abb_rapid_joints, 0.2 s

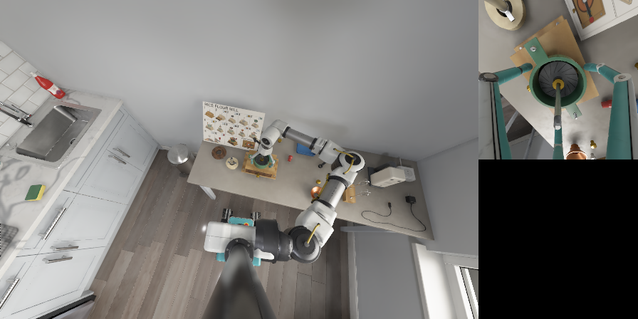R joints 89 39 -98 99 -93 81 -53, 487 -98 99, 0 1 -100, 40 -92 -1, 122, tips 0 -67 199, 58 34 200, -58 34 200. Torso joints 431. Base. Camera 43 -1 1073, 40 5 -91, 11 -99 0
MoveAbsJ [89.1,38.9,-98.2,99.4,-92.6,81.0,-52.8], vmax, fine, tool0;
g_MoveTo 121.7;
Set_thumb [0.0,-67.5,199.2];
Set_index [57.7,33.8,199.9];
Set_middle [-58.3,33.9,199.8];
Set_torso [430.6];
Set_base [0.0,0.0,0.0];

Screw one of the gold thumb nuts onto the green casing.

MoveAbsJ [90.3,39.2,-97.4,99.9,-91.5,82.3,-52.8], vmax, fine, tool0;
g_MoveTo 122.6;
Set_thumb [0.0,-68.1,199.1];
Set_index [58.7,34.2,199.9];
Set_middle [-58.6,34.1,199.7];
